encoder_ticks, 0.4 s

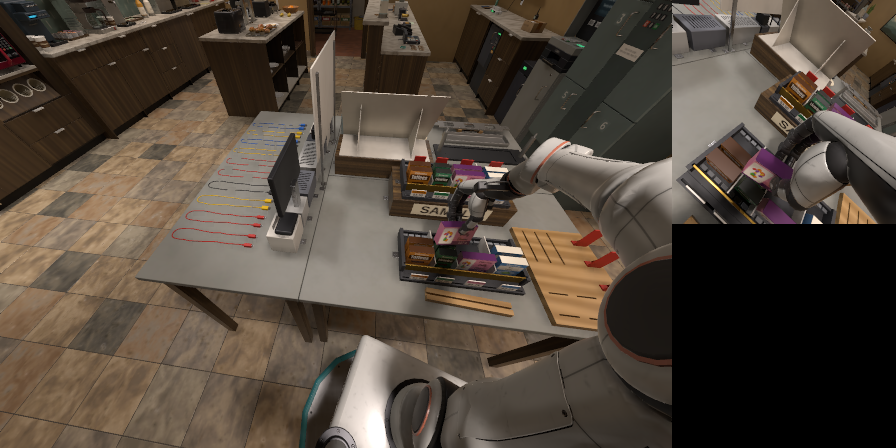R joints 5 3 112 7 53 -58, 567 21 176, -18 -6 -98, 87 45 -19, 22, tips 22 44 176, 34 88 178, 9 88 178, -15 61 80, -31 60 72. Torso joints 447. Base. Camera 11 188 712, 58 26 -77, 41 -91 0
2110,2082,3318,2129,2651,1385,22,22,44,176,34,88,178,9,88,178,-15,61,80,-31,60,72,447,0,0,2048

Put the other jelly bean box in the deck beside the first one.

2177,2160,3228,2075,2666,1448,8,23,63,171,32,78,175,8,78,174,-15,61,79,-31,59,73,447,0,0,2048
